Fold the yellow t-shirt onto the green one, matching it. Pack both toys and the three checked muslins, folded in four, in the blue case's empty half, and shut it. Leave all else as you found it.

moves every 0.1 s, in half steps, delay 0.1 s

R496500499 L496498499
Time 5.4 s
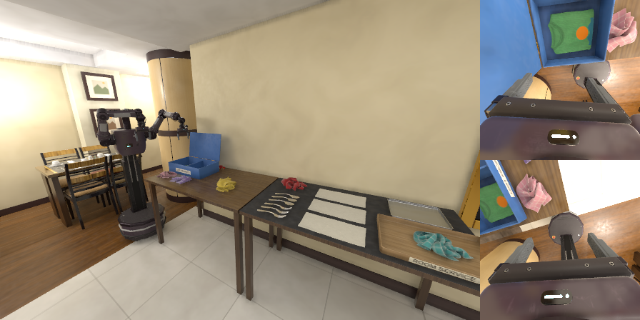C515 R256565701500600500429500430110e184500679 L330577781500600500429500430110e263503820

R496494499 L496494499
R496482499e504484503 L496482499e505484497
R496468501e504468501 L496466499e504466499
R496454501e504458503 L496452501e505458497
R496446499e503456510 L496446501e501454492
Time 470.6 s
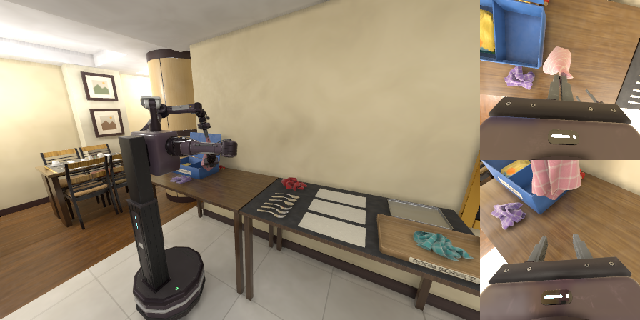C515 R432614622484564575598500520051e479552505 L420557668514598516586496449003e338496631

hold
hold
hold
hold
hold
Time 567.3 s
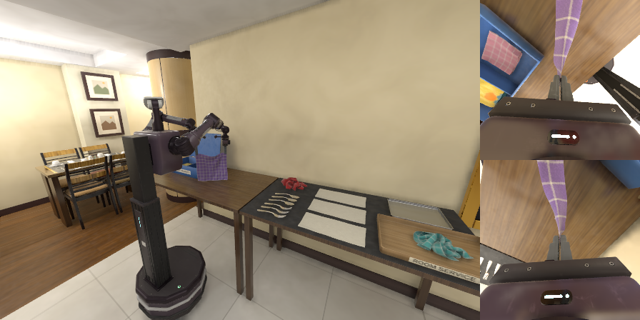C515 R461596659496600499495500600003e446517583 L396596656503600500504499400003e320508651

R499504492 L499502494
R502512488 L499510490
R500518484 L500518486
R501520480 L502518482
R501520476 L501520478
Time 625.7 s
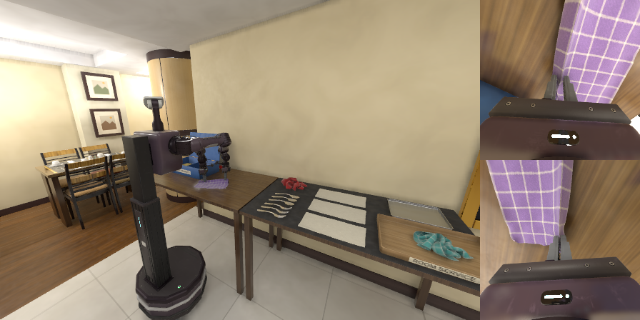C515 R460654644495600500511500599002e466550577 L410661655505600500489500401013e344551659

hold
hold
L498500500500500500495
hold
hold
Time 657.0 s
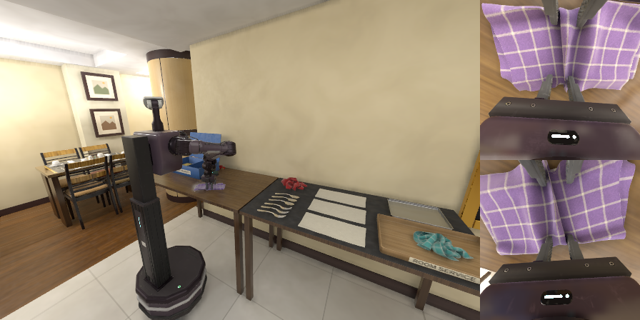C515 R428663614501599512600500491037e476563560 L430662640499599488400500510037e366553645

R498500498500500500511 L494504499500500500511
hold
R498500500500500500510 L494504499498500500510
hold
R496500499500500500510 L494504499500500500510
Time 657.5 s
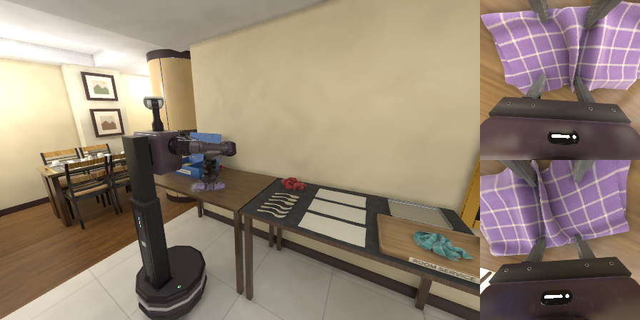C515 R428663614501599512600500490060e476563560 L430662640499599488400500510060e366553645

hold
hold
R498500500
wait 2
R498478500 L494482499
R498456500 L494458499
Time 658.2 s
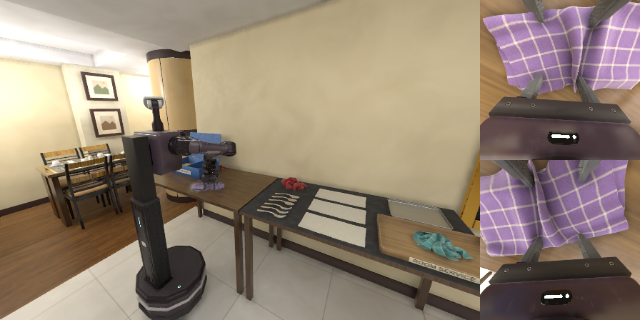C515 R428661614501599512600501490070e476563559 L430661640499599488400500510070e366552645

R498446500 L498444500
R498448498500498498490 L496448497500498500490e496466501
R501466494500490498500 L490466499500488500500
R505484491498480500480 L484484500500480500480
R508492487498476500500 L484492502500476500500
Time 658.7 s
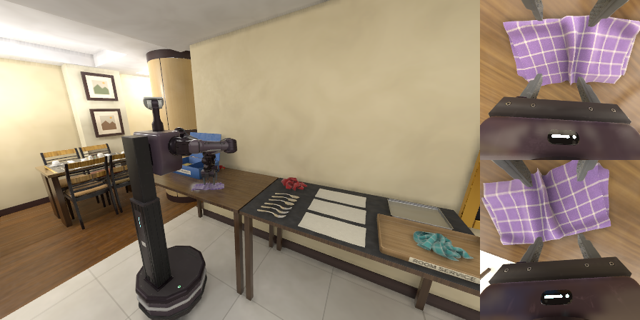C515 R428651613500599512600500498056e478557557 L428651640500599488400500501070e362545649

R510494487498476500484 L482494502502476500470
R508494487498474500500 L482492500502476500500
R508494487500474500500 L482492500500476500500
R510496487500476500500 L480496497500476500500
R509498491498476500500e503490492 L478500497502476500500
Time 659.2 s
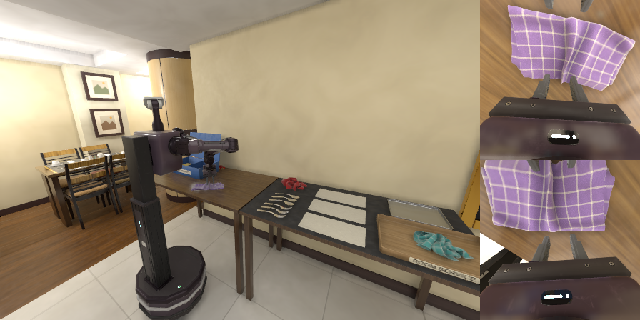C515 R431649609497599511597500522040e480556551 L424649640503599490403500478040e356546653

R511500493498476500500e503488494 L480502495502476500500
R511500493498476498500 L480502495500476500500
R511500491498476498500 L478500495500476500500
R511498491500476500500 L478498495502474500500
R511500493500476500500 L479500493502476500500
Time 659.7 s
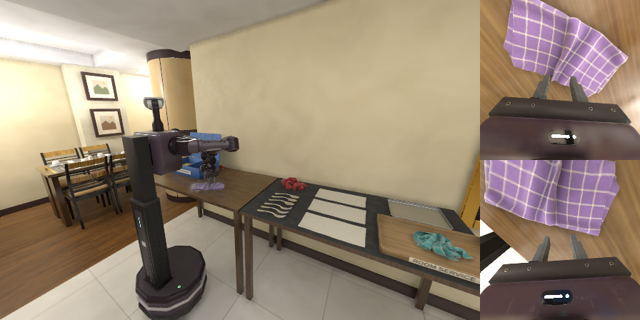C515 R435650608496600508589500545040e481553549 L419650639505600492411500455040e350547656

R513500496498476500500 L477500491502476502500
R512500498498476500500 L477500489500476502500
R512500498500476498500 L479500489500476500500e485502508
R512500498500476498500 L477502491502476500500
R512500498498476498500 L477500489502476500500
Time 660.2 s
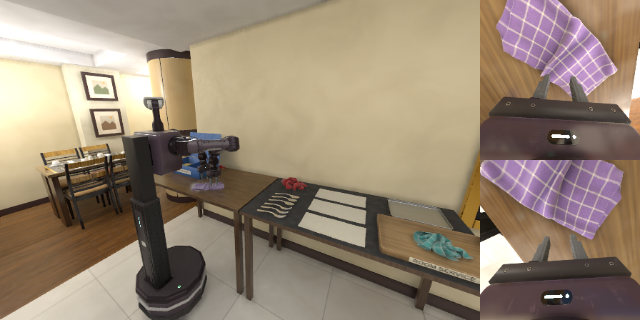C515 R439650607495600506576500565040e482552547 L413650637505600494424500435040e345549659

R512500500498476500500 L478500485500476500500
R512500504500476500500 L478500485500476502500
R514500504500476498500 L478500485500476502500
R512500502498476498500 L480500483502476500500
R512500504498476498500 L478502481502476500500
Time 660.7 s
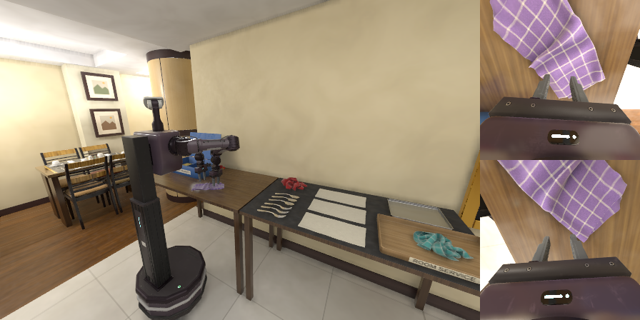C515 R443650607494600504559500581040e482551547 L408650633506600496441500419040e341551660

R511500506500476498500e499490508 L478502483500476502500
R511500506500476500500e497490510 L480500481500476502500
R511500508500476500500 L483500477500476500500
R509500509500476498500 L481500475500476500500
R509500511500476498500 L481500477500474502500
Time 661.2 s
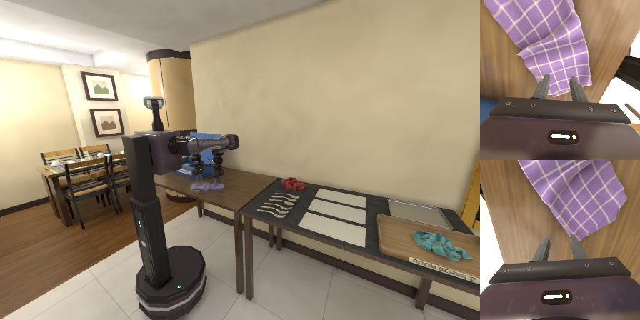C515 R447651610495600502536500593040e481549549 L402651626505600498464500407040e339553661

R509500511500476498500 L481500479502476502500
R509500509500476498500 L483500477502476500500e504502499
R509498511500476498500 L483500474500476500500
R506498515500476498500 L486500472500476502500
R504500517500476498500 L486500472500476502500
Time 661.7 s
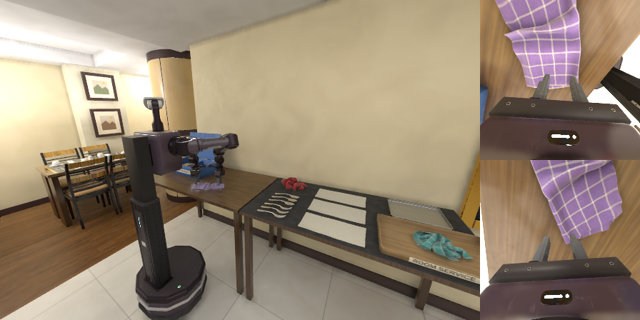C515 R450651613496600501515500599040e480548552 L399651621504600500485500401040e340555661

R504500515500476498500 L488500470500476500500
R504500515500476498500 L488500472500476500500
R502500512500476500500e491492523 L487500474500478502500e515496496
R501500508500486500500 L492500483500486502500e512488498
R500498502 L497500494
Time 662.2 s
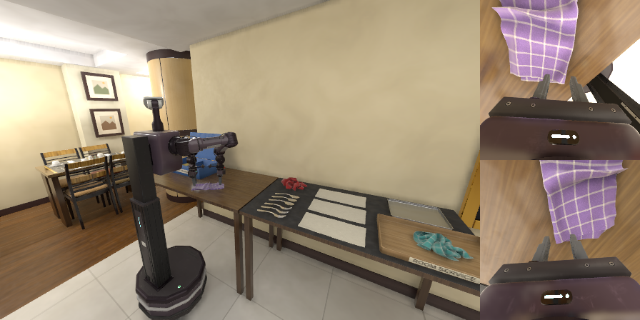C515 R451651617496600500495500600040e478547557 L396651614504600500505500400040e343556659

hold
hold
R495502525500494500500 L495504524500502498500
R489508551500490500497 L493508550500504498497
R486510561498488500500 L492510561500506500500
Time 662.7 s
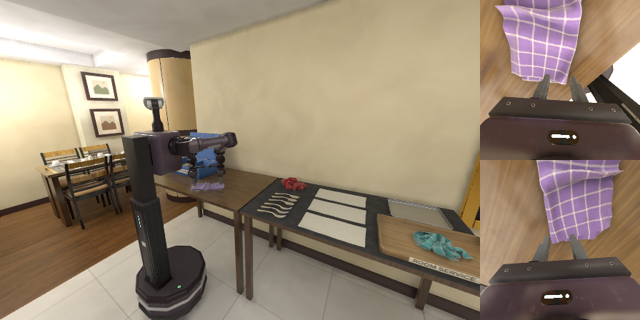C515 R451652623496600500491500600040e476548562 L396652619504600501504500400040e339556661

R486508559500488500500 L492510559500506500500
R488508557502488502500 L492508557500506498500
R488508555502488502500 L494508556500506498500
R488508557500488500500 L494508556500506498500
R489508553500488500500 L495508552500506498500
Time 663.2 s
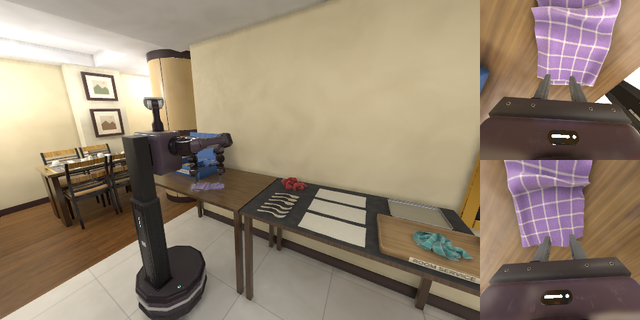C515 R448655639495600498479501598037e466551576 L394655636505600500498500400037e330555663

R492504531 L496504532
R497500508 Le500494500
hold
L501498496
hold
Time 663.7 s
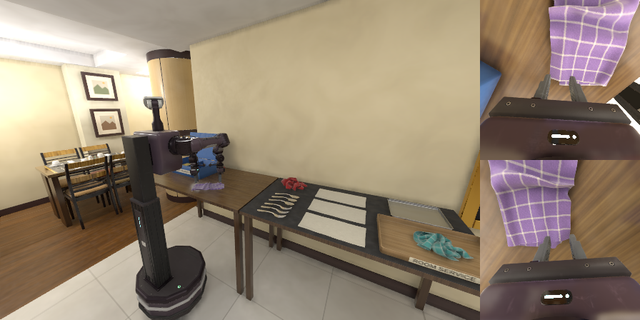C515 R447656644495600498476500597037e463552580 L394656640505600500496500400037e328554664

hold
R500498500
hold
hold
R501498496
hold
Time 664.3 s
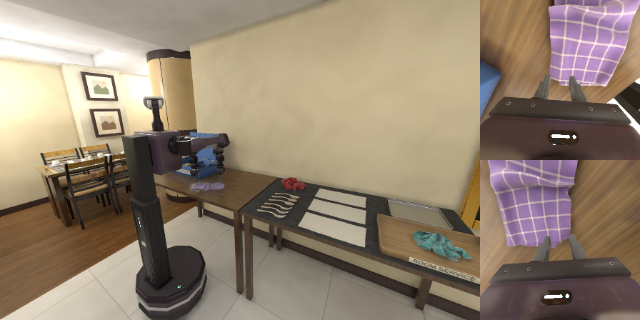C515 R447656644495600498476500597037e463552580 L394656640505600500497500400037e328554664

hold
R498520498 L500520498
R498538498 L500538498
R500534498 L498534498
R500520498 L500520500
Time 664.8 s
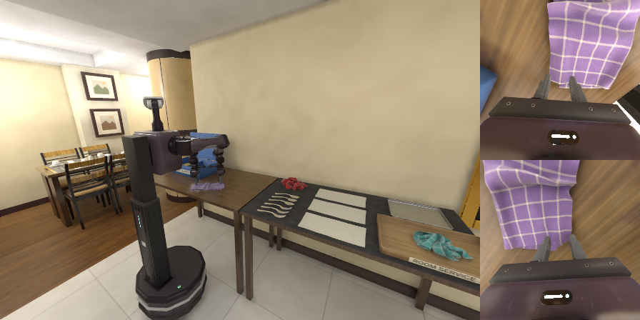C515 R447661644495600498476500597037e462555581 L394661640505600500497500400037e329557663

R498508498 L498510498
R499502496500500500497 L498504498500500500497
R498502498500500500496 L498504498500500500496
R498502498500500500508 L498504498500500500509
hold
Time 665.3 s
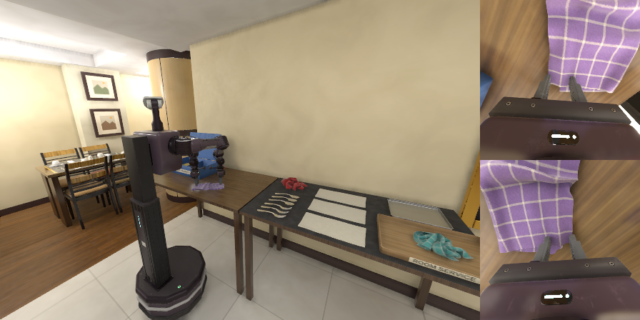C515 R447663644495600498476500597037e462556581 L394663640505600499496500400037e330558663

hold
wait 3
R499502496500500500495 L498504500502500500493
hold
R498502498500500500495
L498504500500498500504
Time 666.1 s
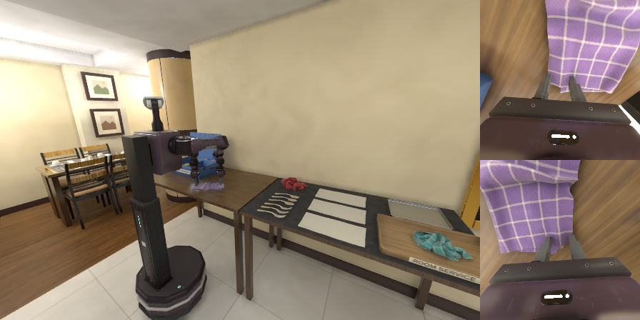C515 R447663644496600498476500597035e461556581 L394663640505600500496500400036e330558663

L498504500502498500490
L498504500502500500500
hold
R498502498502500502495 L498504502500500500505
L498504502502500500505
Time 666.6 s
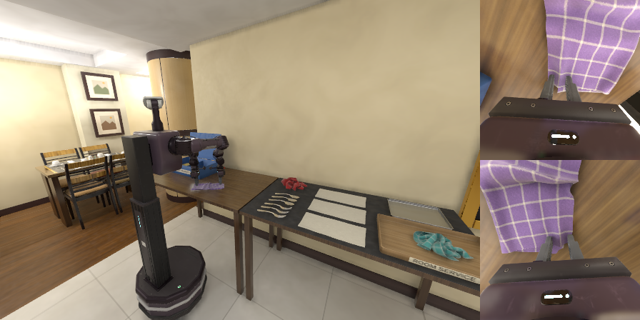C515 R447663644496600498476501597025e462556581 L394663640505600499496499400022e330558663

hold
hold
hold
hold
hold
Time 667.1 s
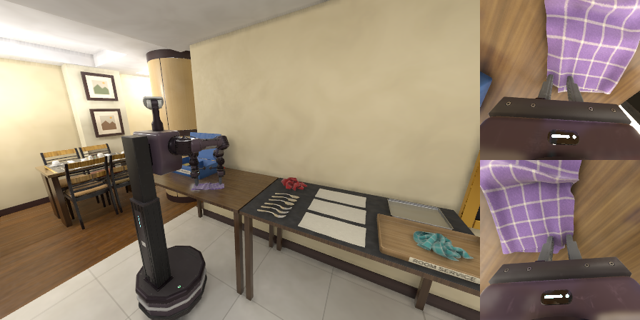C515 R447663644495600499476500597025e462556581 L394663640505600500496500400027e330558663

hold
R498502498500500500496 L498502500500500498493
hold
hold
hold
hold
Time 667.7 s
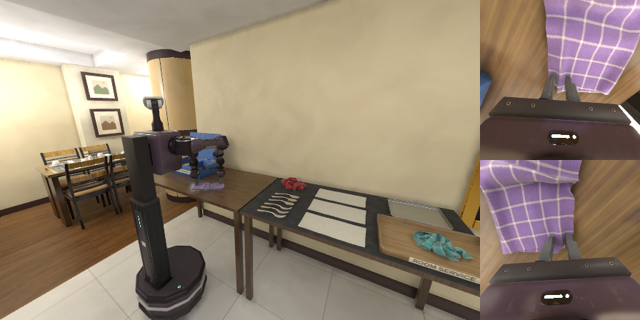C515 R447663644495600498476500597025e462556581 L394663640506600499496500400020e329558663

hold
L498502502502500500503
hold
R498502498500500500494 L498504500500498500496
hold
hold
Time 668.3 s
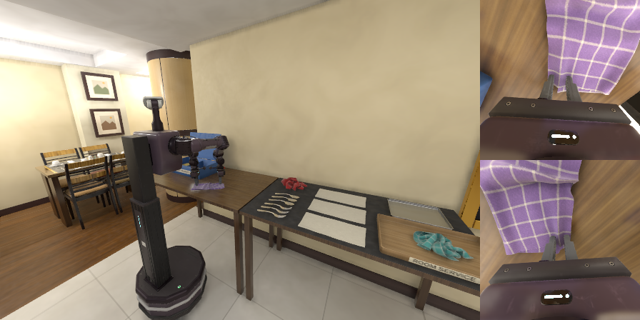C515 R447663644495600498476500597016e462556581 L394663640506600499497500400023e329558663

hold
L498502498502500500491
hold
L498504502500500500503
R498502498500500500496 L498504502500500500497
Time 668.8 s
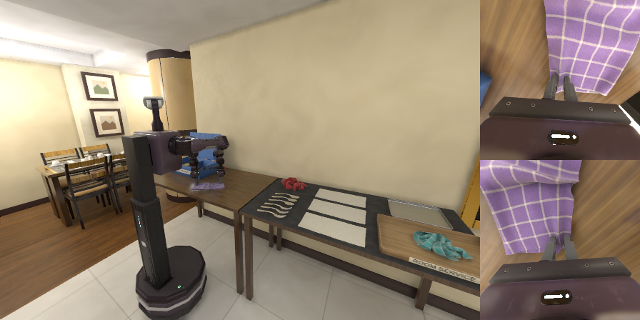C515 R447663644495600499476500597016e462556581 L394663640506600499497500400014e329558663

hold
hold
L498502500502500500508
hold
hold
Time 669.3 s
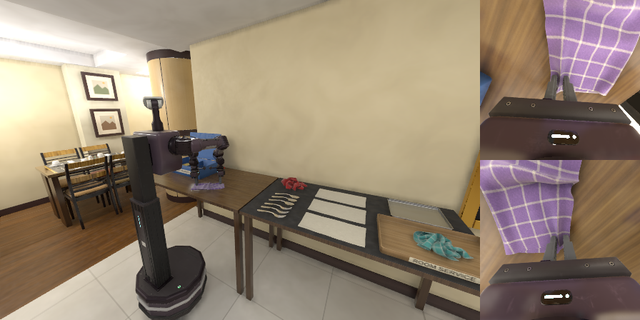C515 R447663644495600499476500597012e462556581 L394663640505600500496500400012e330558663

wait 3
R501502496500500500494 L498504500500500500494
R501502496500500500494 L498504500500500500494
R499502496500500500494 L498502500500500500494
hold
L498504500502500500494
R501504496500500500495
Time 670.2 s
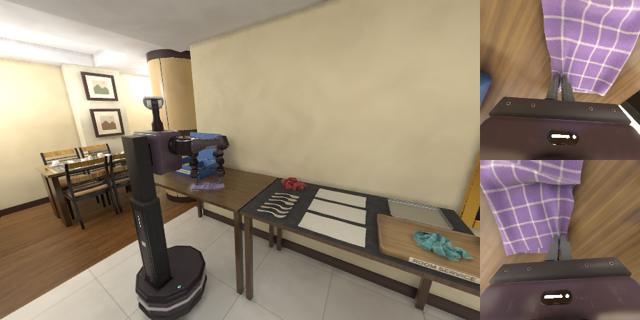C515 R447663644495600499476500597003e462556581 L394663640505600500496500400006e330558663

hold
hold
L498502500500500500490
hold
hold
hold
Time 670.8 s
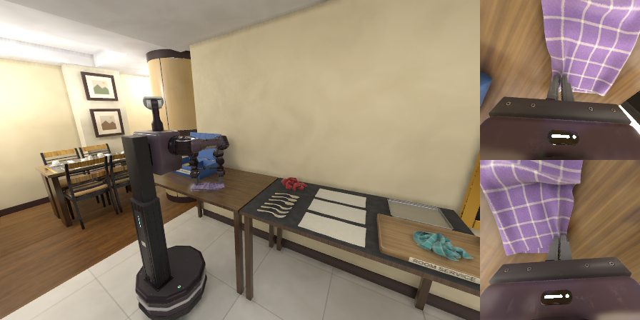C515 R447663644495600499476500597002e462556581 L394663640506600500496500400005e330558663

R505488493498506500500 L494488497500496500500
R512472489498514500500 L489472494500492500500
R514462490500516500500e514478488 L489462490500492500500e490476503
R514460488500516500500e514478490 L487462488500494500500
R514462488500516500500e514484488 L487464488500492500500
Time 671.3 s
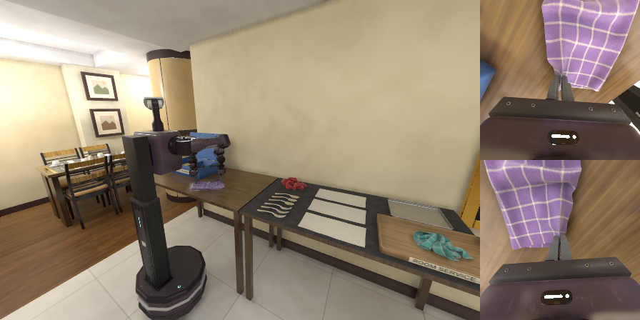C515 R450656642495600499487500599002e465552577 L392656639506600500502500400005e327554664

R511466491500516500500e512488489 L489466490500492500500
R507480495500510500500e505490497 L493480495
Re497496504
R498500498
hold
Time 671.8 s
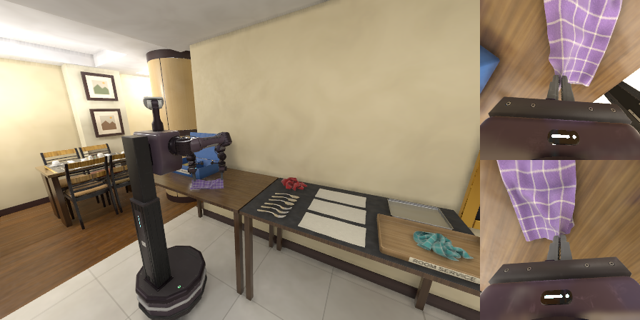C515 R452651641495600500495500600002e467549575 L390652638506600501505500400005e325552664

hold
hold
R499498496 L501498496
L501496496
L501498496
hold
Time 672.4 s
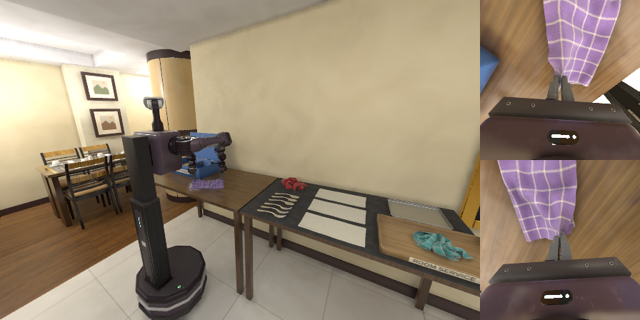C515 R452651641495600500495500600002e467549575 L391651637506600501505500400005e325552664

hold
hold
L498502500500500500510
L498506502500500500513
L499510504
L499510504500500500519
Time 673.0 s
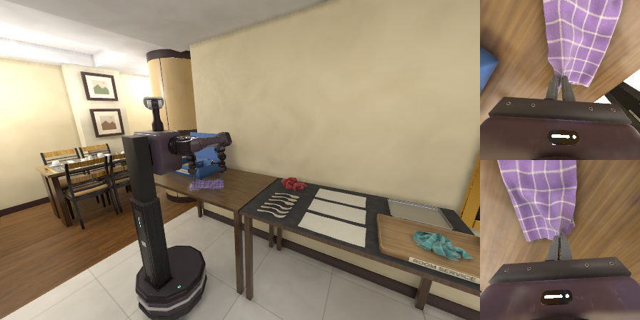C515 R452651641495600500495500600002e467549575 L391653638506600501505500400018e325553664

L497508504
L497508504500500500509
L497510504
L500508502
L500504502
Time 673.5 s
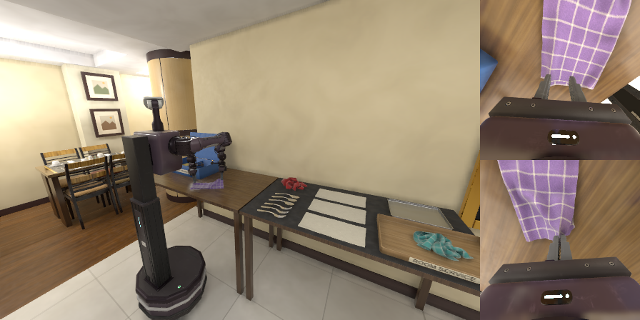C515 R452651641495600500494500600002e467549575 L390656639505600500505500400036e325554664

hold
hold
hold
L498498518
L497500534
L497508524
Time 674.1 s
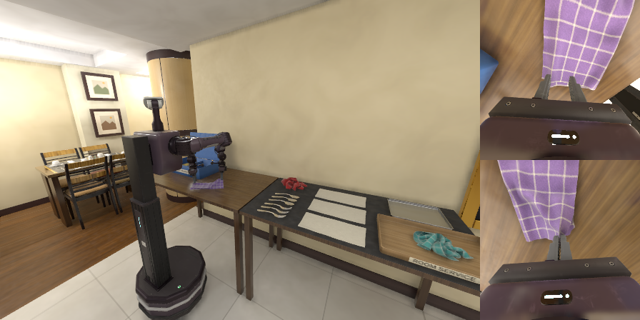C515 R452651641495600500494500600002e467549575 L390656643506600501505500400036e324554664

L497516508
L498520498
L501520496
L500512498
hold
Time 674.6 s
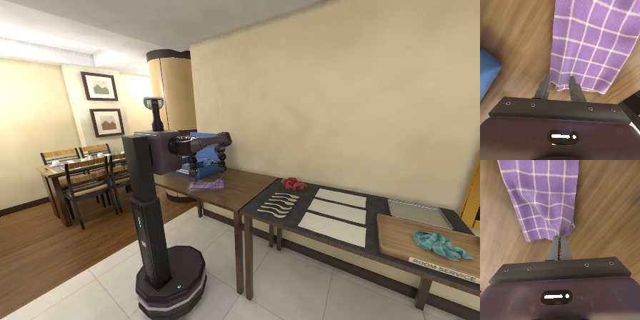C515 R452651641495600500494500600002e467549575 L390661645505600500505500400036e324557664

hold
L498498498500500500493
hold
hold
hold
L500498498500500500494
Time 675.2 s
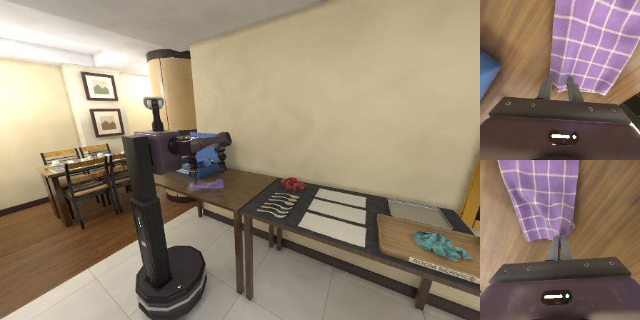C515 R452651641495600500495500600002e467549575 L390661645505600500505500400029e324557664

hold
hold
L498500498500500500495
hold
L498498500500500500491
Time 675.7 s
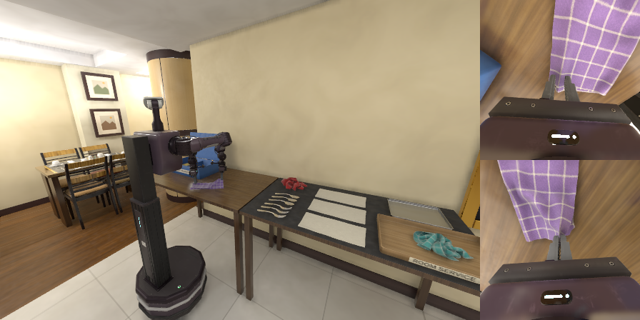C515 R452651641495600500495500600002e467549575 L390661644505600500505500400018e324557664

L498498500500500500491
L500498498500500500505
hold
hold
hold
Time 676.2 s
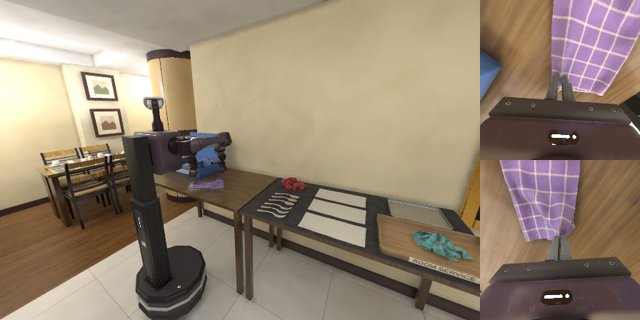C515 R452651641495600500495500600002e467549575 L390661645505600500505500400007e324557664

hold
hold
hold
hold
L498498498500500500488
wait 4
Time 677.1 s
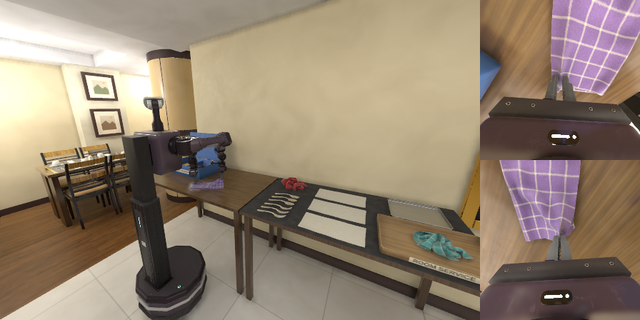C515 R452651641495600500495500600002e467549575 L390661644505600500505500400004e324557664

hold
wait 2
R500490498 L499472490
R500480502 L501444480
R497474504 L499434476e502466502
R498472500 L500434474
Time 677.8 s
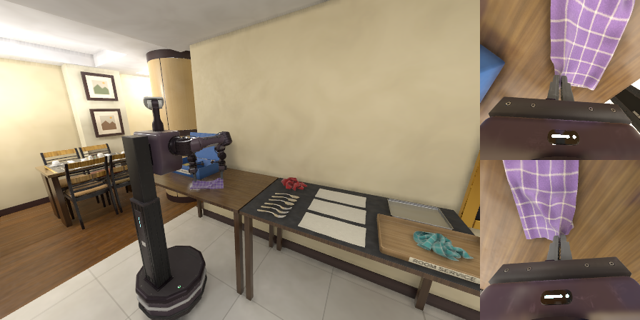C515 R452648642495600500495500600002e467547575 L390651641506600500505500400004e323552664

R500456482 L501434464
R503440462 L502434454e512464498
R502432454 L503432448e528440490
R502436454 L503436450e528424486
R500460470 L500462468e518450488
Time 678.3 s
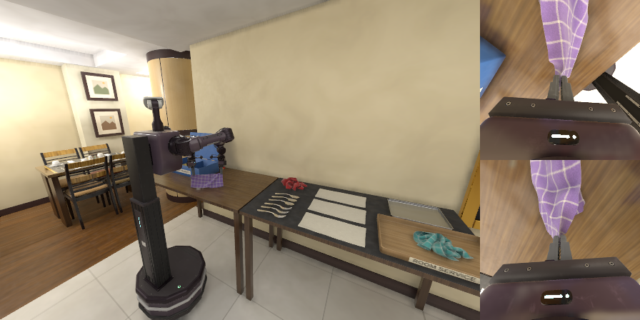C515 R452631632495600501495499600002e473539565 L391632629505600501505500400004e327537663

L499488490500500500500
hold
hold
hold
hold
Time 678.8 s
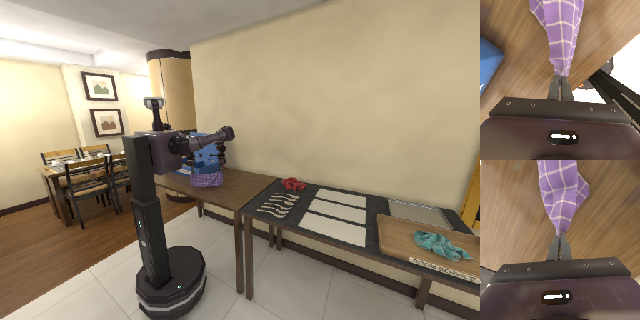C515 R452632632495600500494500600002e473538564 L391631629505600500505500400004e328535662

R499496496 L499498496
L499498496
hold
hold
hold
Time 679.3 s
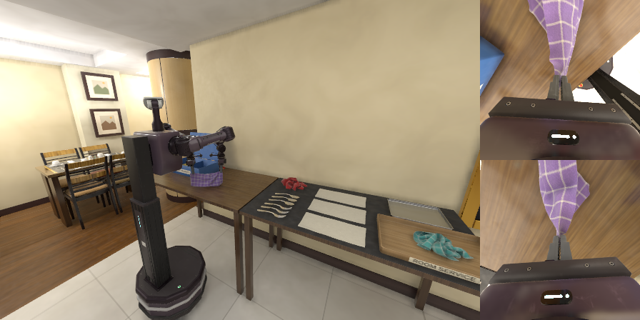C515 R452631632495600500495500600002e473538564 L391631628505600500505500400004e328535662

hold
hold
hold
hold
hold
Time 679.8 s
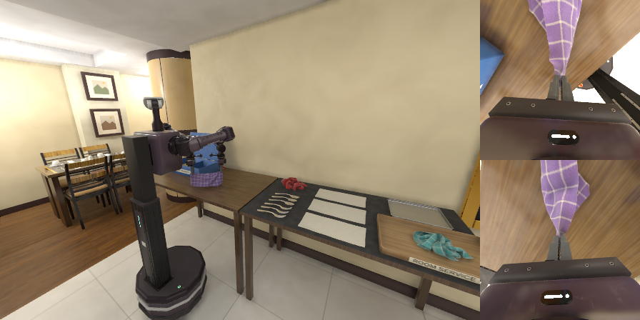C515 R452631632495600500494500600002e473538564 L391631628505600500505500400004e328535662

hold
hold
hold
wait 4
R492500497 L498526514
R486504496 L496552528
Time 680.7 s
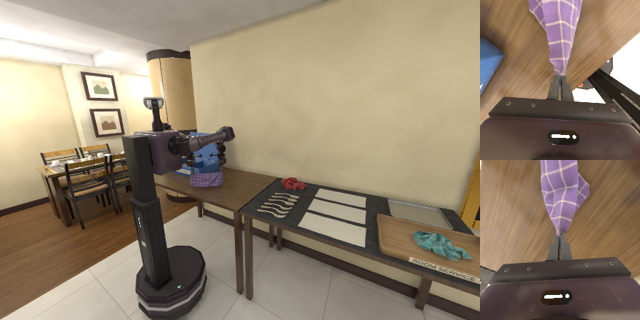C515 R452631632495600500495500600002e473538564 L391632629505600500505500400004e328537662

R484506498 L496560532
R486504500 L496558532
R488504498 L496552530e502524502
R488504496 L496544526
R490506497 L497542524
